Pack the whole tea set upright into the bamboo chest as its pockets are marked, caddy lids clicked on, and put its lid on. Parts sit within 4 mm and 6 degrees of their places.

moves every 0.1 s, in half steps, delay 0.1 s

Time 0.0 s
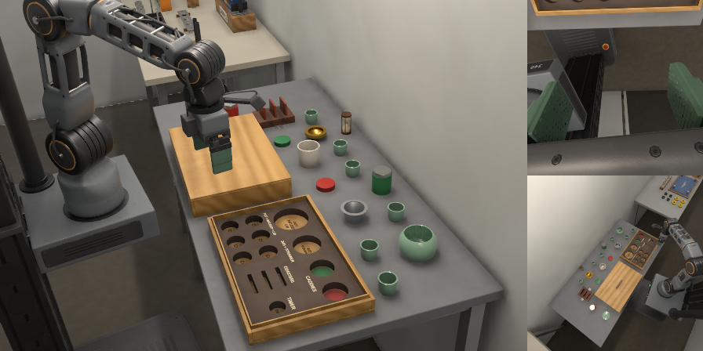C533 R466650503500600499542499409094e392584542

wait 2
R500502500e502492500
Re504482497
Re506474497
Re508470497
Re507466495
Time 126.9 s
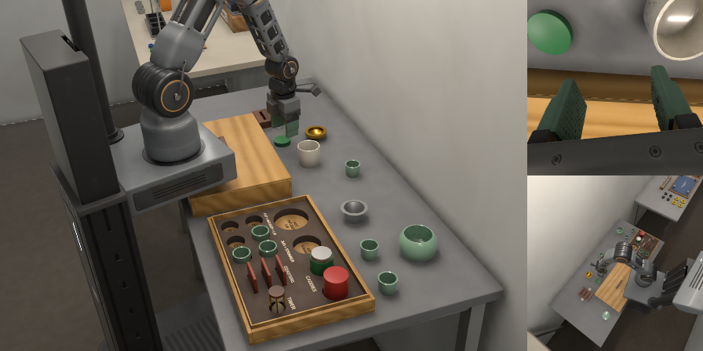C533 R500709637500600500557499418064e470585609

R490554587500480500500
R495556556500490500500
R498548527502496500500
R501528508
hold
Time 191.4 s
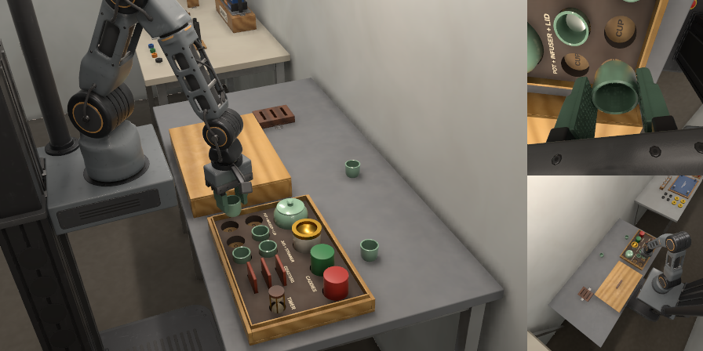C533 R468700534500600499415500447040e434573544

R485544543500536500500
R487552532502536500500
R493552519502526500500
R496544511500514500500
R499526504
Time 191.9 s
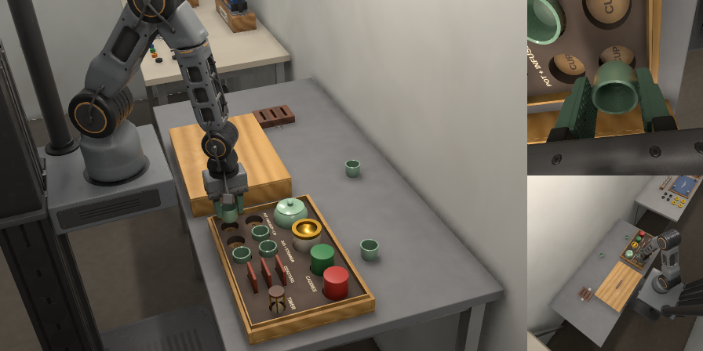C533 R465712541500600500404500471040e445580545

R500508502500502500500
hold
hold
R500500498
R498504498
R496508499
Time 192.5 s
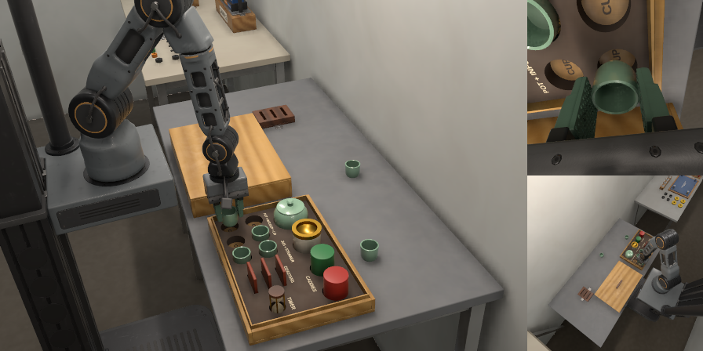C533 R465713541500600500404500472040e446581545

R496510501
R498512500
R500512500
R500512500
R500510500
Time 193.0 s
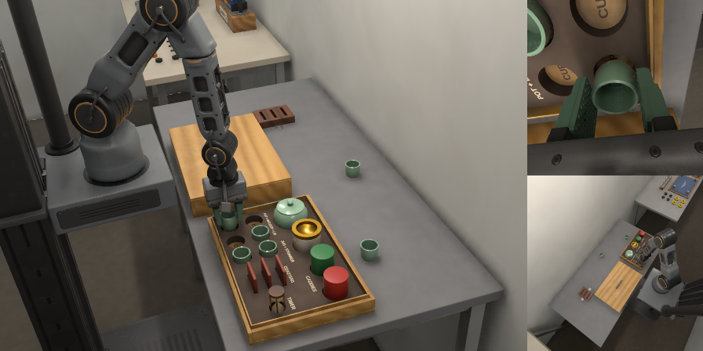C533 R464717541500600500404500472040e449584544

R500510500
R500512500
R500512500
R500510500
R500510500
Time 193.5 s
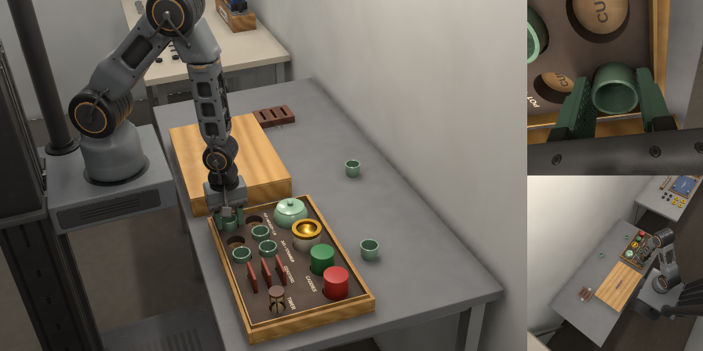C533 R464719541500600500404500472040e452586543

R500510500
hold
R500502500
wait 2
R500500500500500500510
R500500500500500500506
